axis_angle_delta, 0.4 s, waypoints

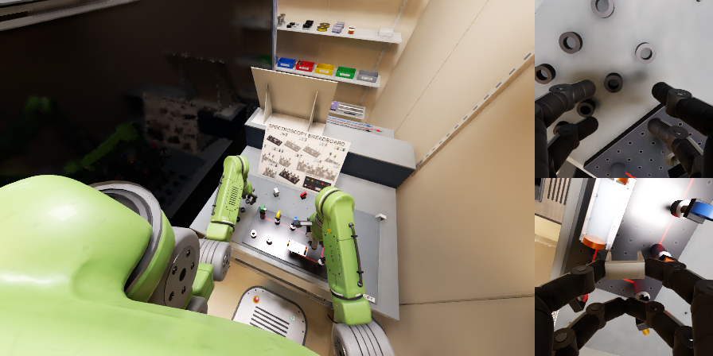R 378 -44 165, 2 -1 -100, 92 40 1, 26, tips 18 -20 147, 18 22 147, -18 6 142, -18 -5 142. L 446 295 86, 0 0 -100, 71 -71 0, 47, tips 18 31 147, 18 -32 147, -18 -31 147, -18 31 146. Base. Camera 101 30 820, 56 24 -79, 39 -92 0

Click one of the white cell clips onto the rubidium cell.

right position: -4.0 0.6 -0.6; rotation: 0.00 0.03 -1.00 22.9; gripper: 1.2; thumb: 0.0 1.9 -0.7; index: 0.0 -2.6 -1.0; middle: 0.0 -0.9 -0.4; ring: 0.0 1.0 -0.5
left position: 0.0 0.0 0.0; rotation: 0.88 -0.48 -0.04 0.1; gripper: 4.7; thumb: 0.0 0.0 0.0; index: 0.0 0.0 0.0; middle: 0.0 0.0 0.0; ring: 0.0 0.0 0.0
base: 0.0 0.0 0.0
